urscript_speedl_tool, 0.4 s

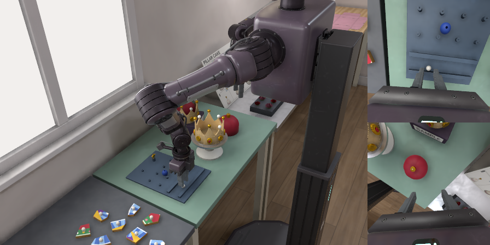R 219 784 1480, 0 100 0, -19 0 98, 66. L -49 922 1025, 0 100 0, 51 0 86, 24. Base. Camera 966, -3 54 84, 100 5 0

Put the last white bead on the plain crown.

speedl(in_tool([0.000, 0.000, 0.000, 0.00, 0.00, 0.00]), a=5) # right
rq_move(103) # right
speedl(in_tool([0.002, -0.002, 0.038, 0.00, 0.00, 0.00]), a=5) # left
rq_move(200) # left
set_base([0.000, 0.000, 0.000])
